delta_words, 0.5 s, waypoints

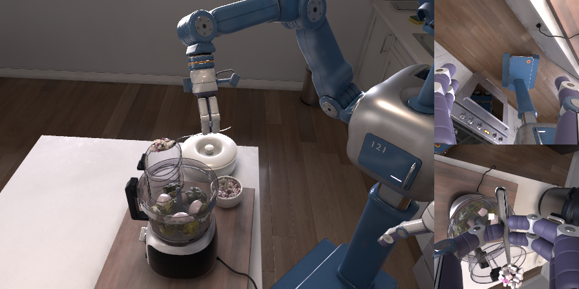R -10 511 642, 13 86 -50, 12 -51 -85, 3, tips 0 -12 130, 12 9 130, -12 9 131. L 346 517 305, 0 100 0, -66 0 75, 126, tips 0 75 145, 12 -74 147, -12 -74 147. Camera 988, 1 65 76, 100 -1 0

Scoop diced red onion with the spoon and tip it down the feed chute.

R left 3 up 13 away 3 tipnear 17 cw 1 tipright 12 close 3t500505497i500497499m500499500 L right 0 tipaway 0
